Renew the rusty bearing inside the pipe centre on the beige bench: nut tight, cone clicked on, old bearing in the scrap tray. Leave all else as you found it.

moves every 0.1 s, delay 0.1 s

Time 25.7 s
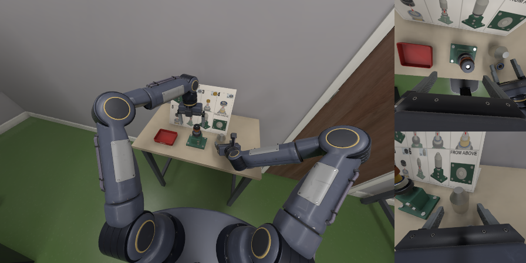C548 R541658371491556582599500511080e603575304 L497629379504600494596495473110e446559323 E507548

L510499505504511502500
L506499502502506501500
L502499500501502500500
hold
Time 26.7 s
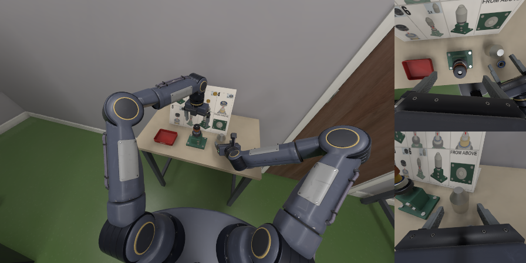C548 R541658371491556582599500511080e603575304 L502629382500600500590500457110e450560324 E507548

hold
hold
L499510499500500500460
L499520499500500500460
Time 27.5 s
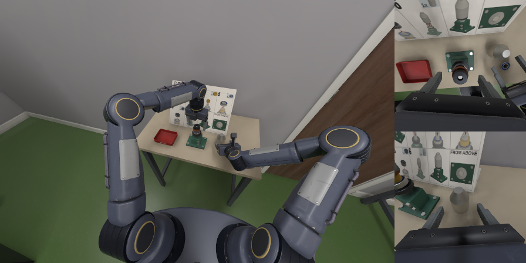C548 R541658371491556582599500511080e603575304 L502637382500600500590500457080e450562325 E507548

hold
L499499498500500500460
L499499499500500500460
L500499499500500500460
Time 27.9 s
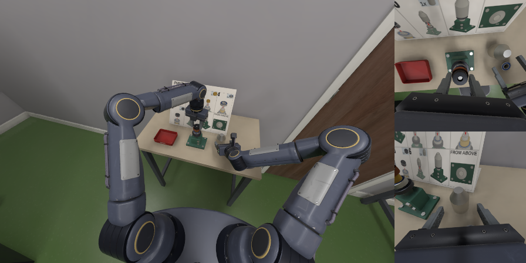C548 R541658371491556582599500511080e603575304 L502637382500600500590500457035e450562326 E507548

hold
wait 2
L500499499501477500500
L500499499501454500500
R500499499 L500499499500444500500
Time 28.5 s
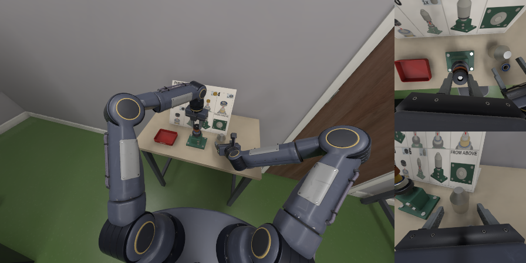C548 R541658371491556582599500511080e604575304 L502637382500600500595500467034e450562325 E507548

L499499499500443500500
L499499499500443500500
L499499499500443500500
L499499499500444500500
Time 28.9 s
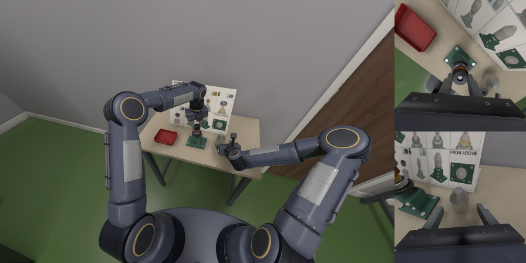C548 R541658371491556582599500511080e603575304 L502637382500600500584500555034e455558322 E507548

L499499499500443500500
L498499499500444501500
L498499499500445501500
L498499499500443500500
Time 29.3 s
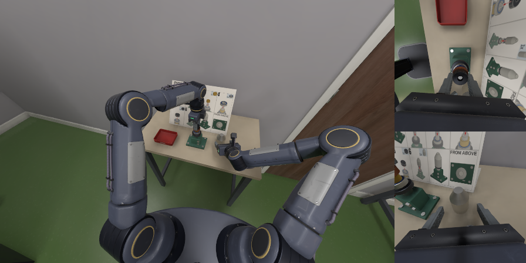C548 R541658371491556582599500511080e603575304 L502637382500600500527500596034e458556320 E507548

L498499498500442500500
L498499498500443500500
L498499498499443501500
L498499497499444501500
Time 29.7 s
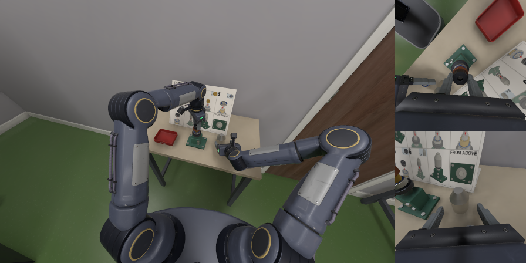C548 R541658371491556582599500511080e603575304 L502637382501600501447500585034e463554318 E507548

L498499497499443500500
L499499497499444500500
L499499497499443500500
L499499497500444500500
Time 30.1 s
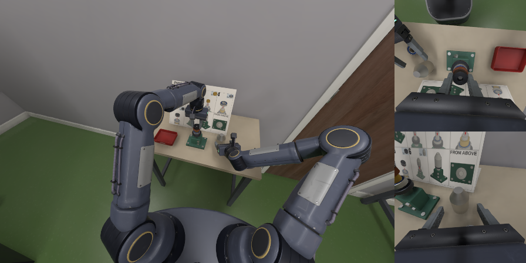C548 R541658371491556582599500511080e603575304 L502637382500600500400500509034e469553315 E507548

L499499497500444500500
L500499497499444500500
L500499497499443500500
L500499497500443500500
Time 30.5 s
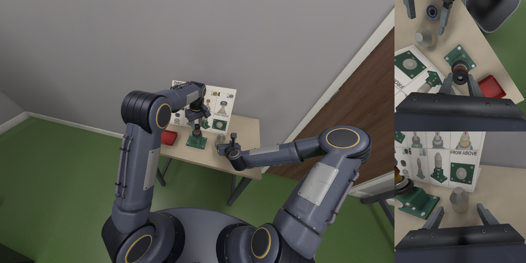C548 R541658371491556582599500511080e603575304 L502637382500600500419500441034e474552313 E507548

L500499497500444500500
L500499498500444500500
L500499498500447500510
L500499498500466500500
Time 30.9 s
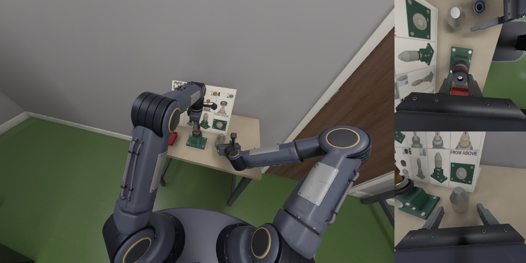C548 R541658371491556582599500511080e603575304 L502637382500600500488500401034e480552311 E507548

hold
hold
L500500499500504500500
L500500499500523500500
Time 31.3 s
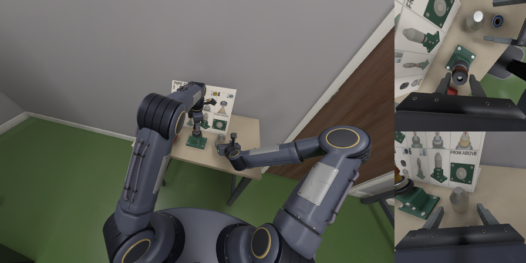C548 R541658371491556582599500511080e603575304 L502637382500600500518500402044e482553310 E507548

L499500499500545500500
L499499499500555500500
L499499499500557500500
L499499499500556500500
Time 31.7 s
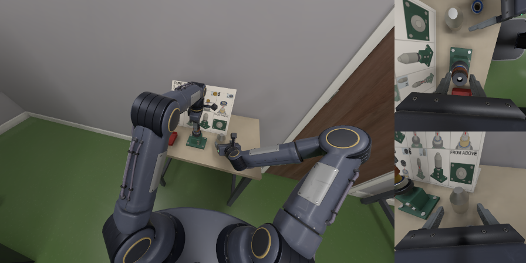C548 R541658371490556582599500511080e603575304 L502637382500600500465500406044e478552311 E507548

L499499499500557500500
L499499499499558500500
L499499499499557500500
L500500500500556500500
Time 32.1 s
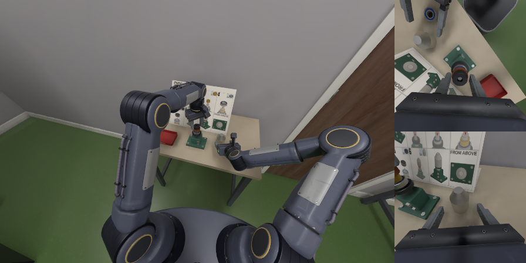C548 R541658371490556582599500511080e603575304 L502637382500600500407500463044e471552314 E507548

L500500499500558499500
L499499499500558500500
L499499499500556500500
L500499499500558500500
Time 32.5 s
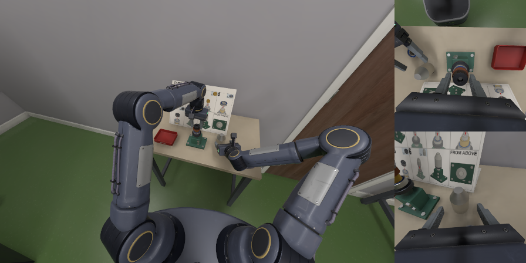C548 R541658371490556582599500511080e603575304 L502637382500600500410500543044e466553317 E507548

L499500499500558500500
L499499499500557500500
L500499499500557500500
L500499499500557500500
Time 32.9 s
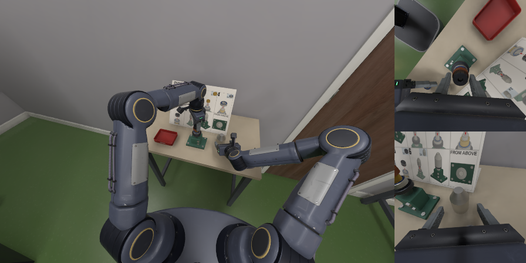C548 R541658371490556582599500511080e603575304 L502637382500600500472500596044e461555319 E507548

L499500499500557500500
L499500499500558500500
L500500499500558499500
L500500498500556499500
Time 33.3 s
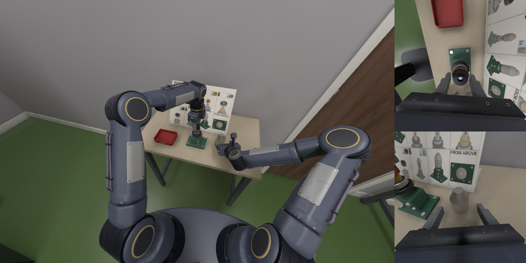C548 R541658371490556582599500511080e603575304 L502637382500600500553500585044e456558322 E507548

L499499499500558500500
L499499499500558500500
L500499499500558500500
L500499499501556500500
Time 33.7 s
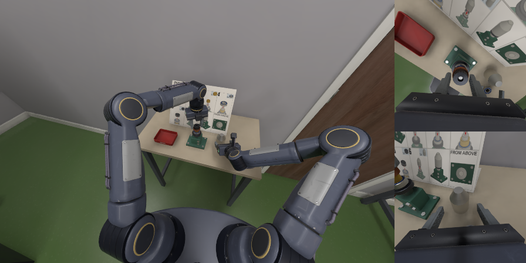C548 R541658371490556582599500511080e603575304 L502637382500600500598500518044e452560324 E507548

L500499499501554500500
L499500499500535500500
hold
hold
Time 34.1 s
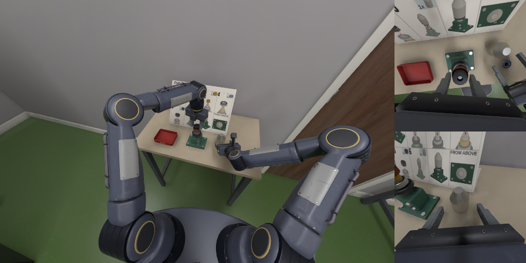C548 R541658371491556582599500511080e603575304 L502637382500600500587500450044e449563326 E507548

L500499499500500500479
hold
hold
hold
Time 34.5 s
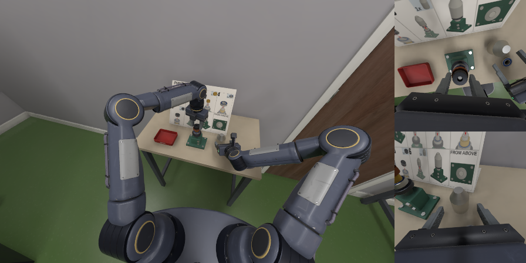C548 R541658371491556582599500511080e603575304 L502637382500600500586500449036e449563326 E507548

hold
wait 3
L500499499500477499500
L500499499500454500500
L500499499500444500500
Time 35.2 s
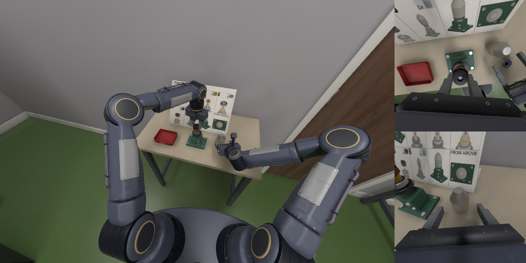C548 R541658371491556582599500511080e603575304 L502637382500600500591500460034e449563326 E507548

L500499499500442500500
L499499499500442500500
L499499499500442500500
L499499499500442500500
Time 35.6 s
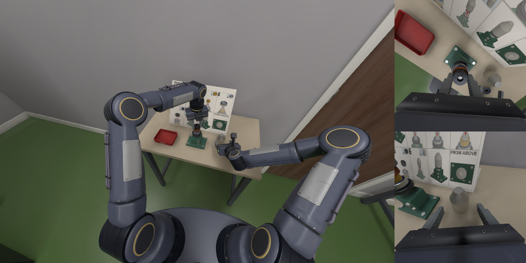C548 R541658371491556582599500511080e603575304 L502637382500600500592500539034e453559323 E507548

L499499499500442500500
L499499499500443500500
L499499499500443500500
L499499498500443501500
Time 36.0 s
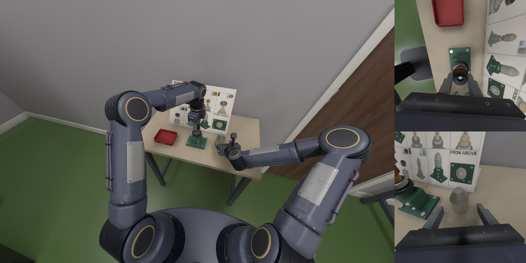C548 R541658371491556582599500511080e603575304 L502637382500600500532500595034e457557321 E507548

L499499498500443501500
L499499498500443500500
L499499498500442500500
L499499498500442500500
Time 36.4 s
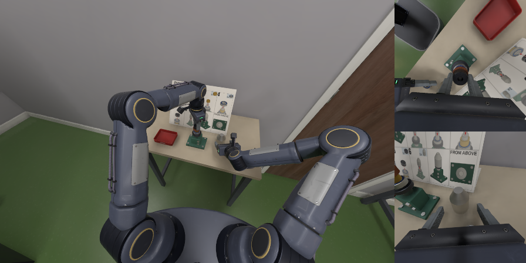C548 R541658371491556582599500511080e603575304 L502637382500600500451500587034e462554318 E507548

L499499498500443500500
L499499498499442500500
L499499497499443500500
L499499497500444500500
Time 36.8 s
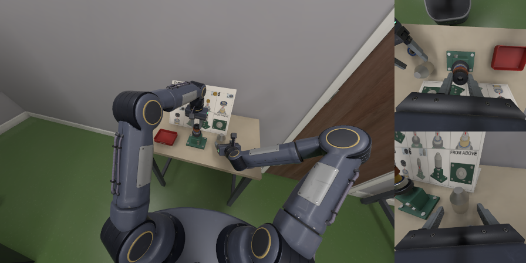C548 R541658371491556582599500511080e603575304 L502637382500600500401500512034e468553315 E507548

L499499497500442500500
L500499497499443500500
L500499497499443500500
L500499498500442500500
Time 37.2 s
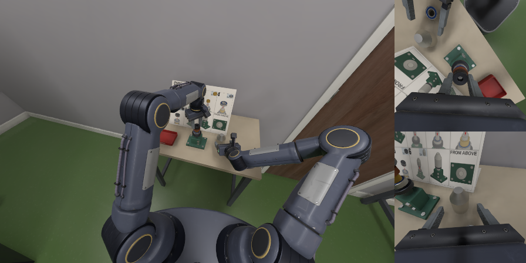C548 R541658371491556582599500511080e603575304 L502637382500600500418500443034e473552313 E507548

L500499498500442500500
L500499498500443500500
L500499498500447500510
L500499498500466500500
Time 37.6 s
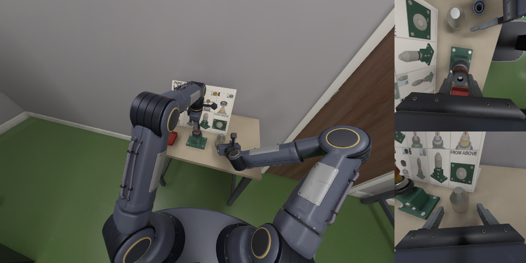C548 R541658371491556582599500511080e603575304 L502637382500600500488500401034e479552311 E507548

hold
hold
hold
L499500499500500500500
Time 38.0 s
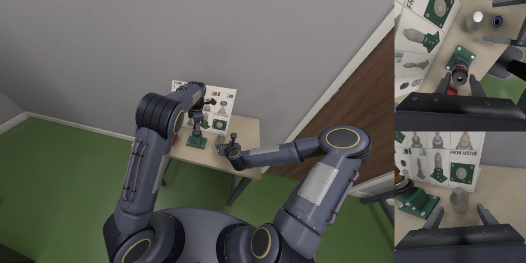C548 R541658371491556583599500511080e603575304 L502636382500600500518500402044e481552310 E507548

L499500499500504500500
L499500499500523500500
L500499499500544500500
L499499500500555500500
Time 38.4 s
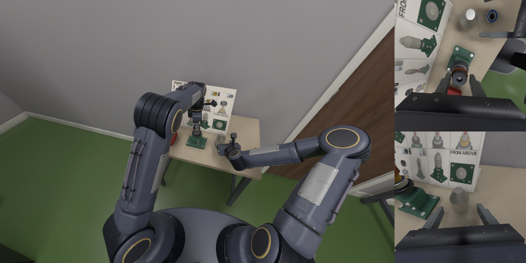C548 R541658371490556582599500511080e603575304 L502637382500600500496500400044e480552311 E507548

L499499500500557500500
L499499499500557500500
L499499499500558500500
L499499499500558499500
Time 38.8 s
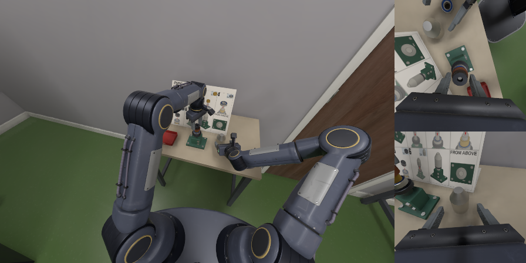C548 R541658371490556582599500511080e603575304 L502637382500600500424500435044e474552313 E507548

L499499499500558500500
L500499499500557500500
L500500499500557500500
L499500499500557500500
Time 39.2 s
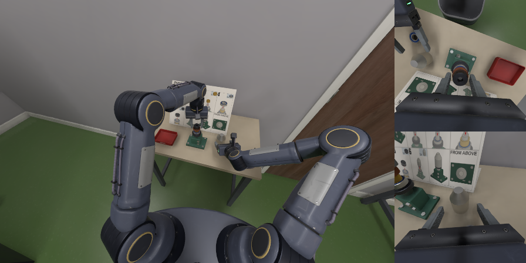C548 R541658371490556582599500511080e603575304 L502636382500600500401500513044e468553315 E507548

L499499499500558500500
L500499499500558500500
L500499499500557500500
L499500499500557500500
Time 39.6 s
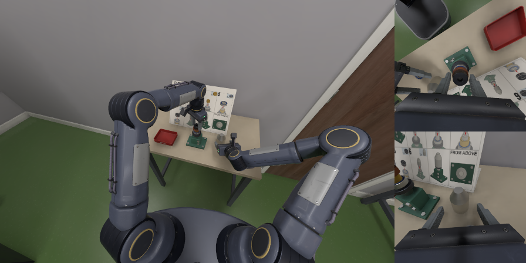C548 R541658371490556582599500511080e603575304 L502637382500600500443500582044e463554318 E507548

L499499499500558500500
L500499499500558500500
L500499499500557500500
L499500499500557500500
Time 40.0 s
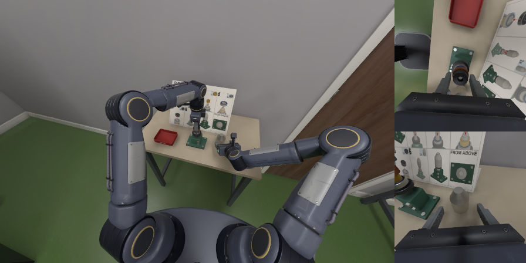C548 R541658371490556582599500511080e603575304 L502636382500600500523500597044e458556321 E507548

L500500498500557500500
L500500498500557500500
L499499499500558500500
L499499499500557499500
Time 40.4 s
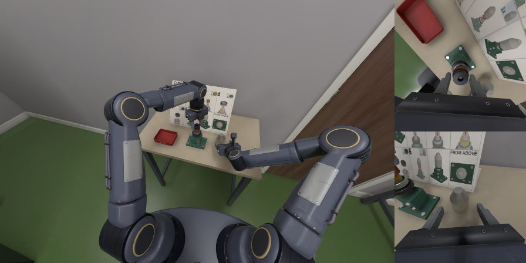C548 R541658371490556582599500511080e603575304 L502637382500600500588500547044e454559323 E507548

L500499499500557499500
L500500499500556500500
L500500499501554500500
L499499499500534500500
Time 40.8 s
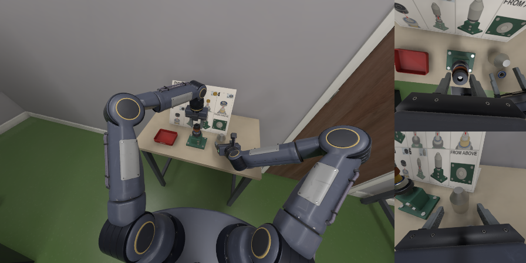C548 R541658371491556582599500511080e603575304 L502637382500600500595500467044e450562325 E507548

L499499499500513500500
hold
L500499499500500500479
hold
hold
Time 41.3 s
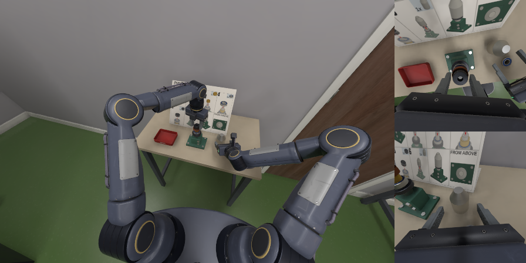C548 R541658371491556582599500511080e603575304 L502636382500600500586500448044e449563326 E507548

hold
hold
hold
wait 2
L500500499500477500500
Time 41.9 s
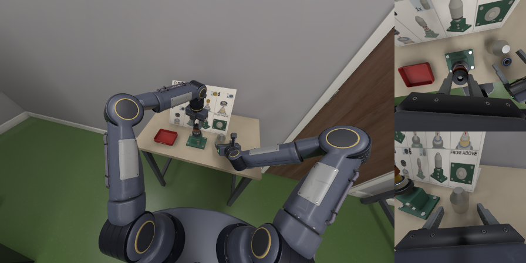C548 R541658371491556582599500511080e603575304 L502636382500600500586500448035e449563326 E507548

L500500499500453500500
L500500499501442500500
L500500499500443500500
L499500499500444500500
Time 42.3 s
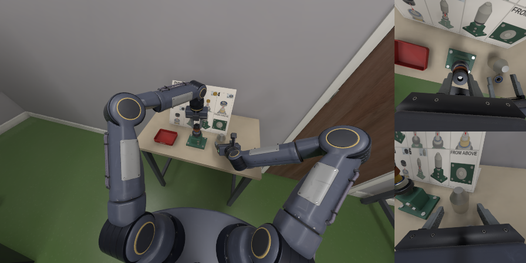C548 R541658371491556582599500511080e603575304 L502636382500600500600500500035e451561325 E507548

L499500499500443500500
L499500499500442500500
L499500499500442500500
L499500499500442500500
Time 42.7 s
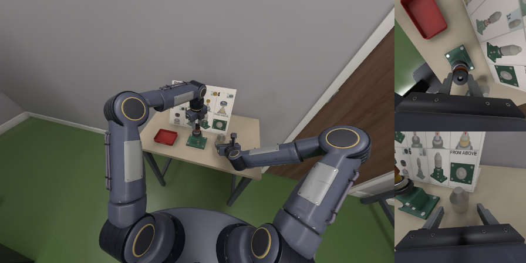C548 R541658371491556582599500511080e603575304 L502636382500600500568500574035e455558322 E507548

L499500499500443500500
L499500498500443500500
L498500498500442500500
L498500498500443501500
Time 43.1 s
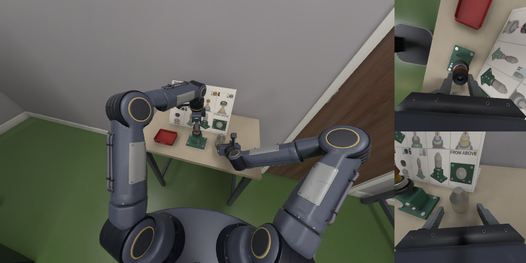C548 R541658371491556582599500511080e603575304 L502636382501600500490500600035e459556320 E507548

L498500498499443501500
L499500498499443500500
L499500498500442500500
L499500497499443500500
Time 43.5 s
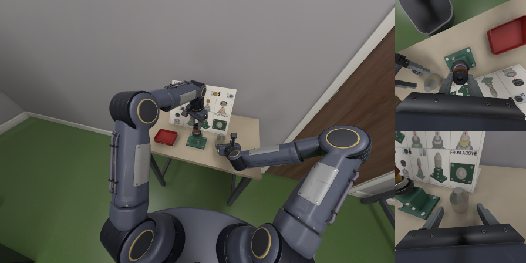C548 R541658371491556582599500511080e603575304 L502636382500600500420500559035e464554317 E507548

L499500497499444500500
L499500497500444500500
L499500497500442500500
L500500497499442500500
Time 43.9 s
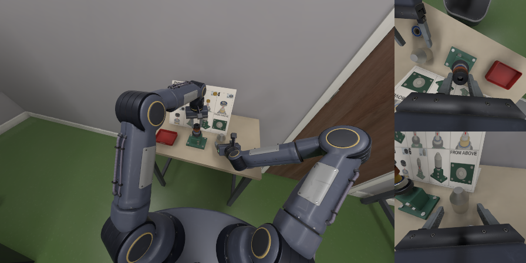C548 R541658371491556582599500511080e603575304 L502636382500600501402500481035e469552314 E507548

L500500497499443500500
L500500497500443500500
L500500498500447500510
L500500498500466500500
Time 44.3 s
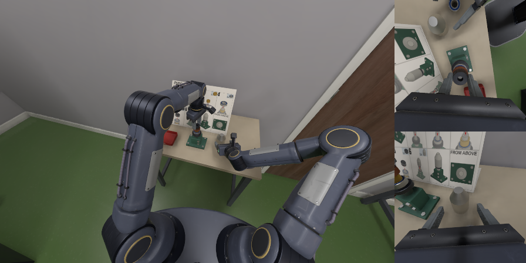C548 R541658371491556582599500511080e603575304 L502636382500600500449500414035e476552312 E507548

L500500498500487500500
hold
hold
hold
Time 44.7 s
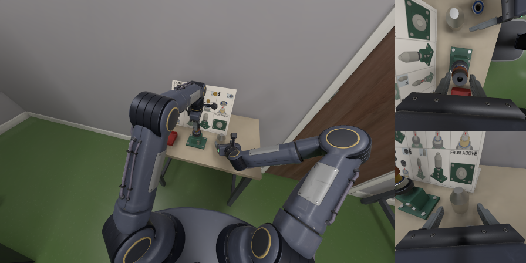C548 R541658371491556582599500511080e603575304 L502636382500600500477500403045e478552311 E507548

L500499499500504499500
L500499499500523499500
L499499499500544500500
L499499499500555500500
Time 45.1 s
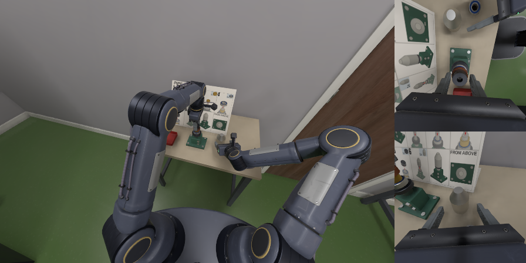C548 R541658371490556582599500511080e603575304 L502636382500600500464500407045e477552312 E507548

L499499499500557500500
L499499499500558500500
L499499499500557500500
L499500499500557500500
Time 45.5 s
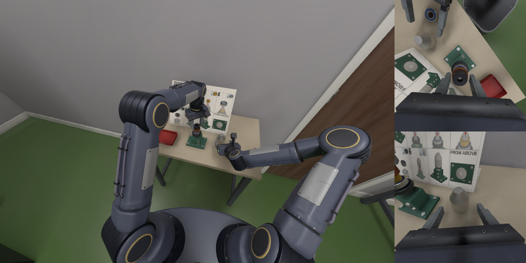C548 R541658371490556582599500511080e603575304 L502636382500600500404500473045e469552315 E507548

L500500499500556500500
L500500499500556500500
L500499499500557500500
L499499499500557500500
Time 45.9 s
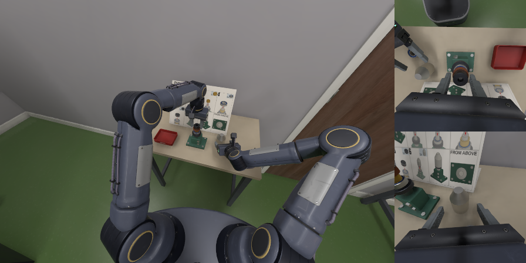C548 R541658371490556582599500511080e603575304 L502636382500600500410500543045e465553317 E507548

L499499499500557500500
L499499499500558500500
L500499499500556500500
L500500499500558500500
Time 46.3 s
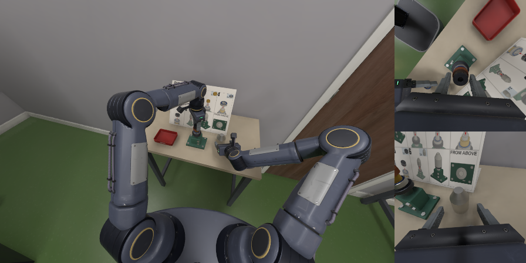C548 R541658371490556582599500511080e603575304 L502636382500600500472500596045e460555319 E507548

L499500499500558500500
L499500499500557500500
L500499499500557500500
L500499499500556500500
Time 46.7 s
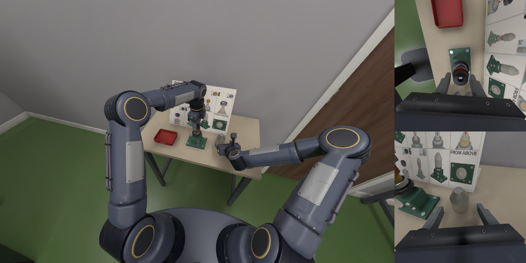C548 R541658371490556582599500511080e603575304 L502636382500600500553500585045e455558322 E507548

L499499499500557500500
L500500499500556499500
L500500499500557499500
L499499499500557500500
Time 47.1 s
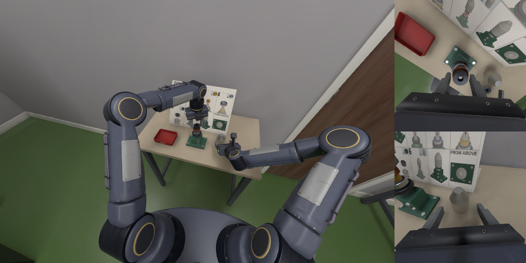C548 R541658371490556582599500511080e603575304 L502636382500600500598500518045e451560324 E507548

L499499499500552500500
L500499499500534500500
L500500499500513500500
hold
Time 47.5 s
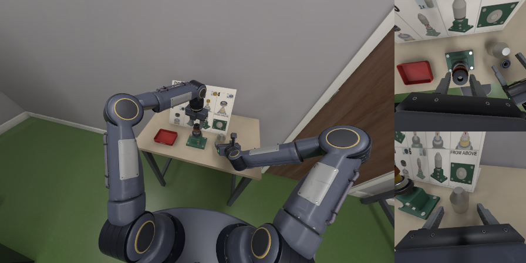C548 R541658371491556582599500511080e603575304 L502636382500600500587500451045e449563326 E507548

L500499499500500500478
hold
hold
hold
